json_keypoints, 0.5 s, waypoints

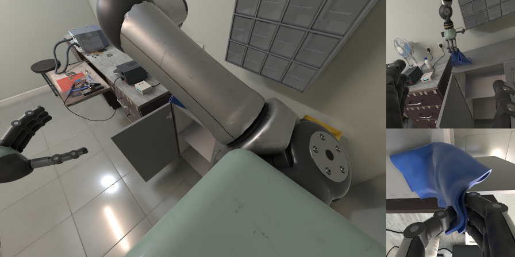R 630 -424 993, 17 -9 -98, 2 100 -9, 0, tips 0 1 142, 23 15 147, 0 18 149, -23 15 147. L 527 51 1088, 22 -97 -8, -89 -16 -43, 126, tips 0 76 145, 23 -74 147, 0 -74 147, -23 -74 147. Camera 111 -52 1393, 45 -44 -78, -69 -72 0
{"right": {"points": [609.5, -412.8, 1111.1, 629.5, -433.8, 994.3, 629.9, -413.9, 992.5], "thumb": [0.0, 0.7, 141.8], "index": [23.0, 14.8, 147.0], "middle": [0.0, 18.0, 149.1], "ring": [-23.0, 14.6, 146.9]}, "left": {"points": [501.5, 167.6, 1097.5, 462.5, 39.1, 1056.4, 592.4, 62.7, 1118.9], "thumb": [0.0, 75.8, 144.9], "index": [23.0, -74.1, 146.5], "middle": [0.0, -74.1, 146.5], "ring": [-23.0, -74.1, 146.5]}}

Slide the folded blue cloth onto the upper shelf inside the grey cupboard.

{"right": {"points": [535.8, -401.6, 1195.1, 572.2, -399.6, 1080.3, 572.1, -379.5, 1082.4], "thumb": [0.0, 17.6, 130.5], "middle": [0.0, -4.2, 140.2]}, "left": {"points": [501.6, 167.5, 1097.5, 462.7, 39.0, 1056.2, 592.5, 62.6, 1118.9]}}
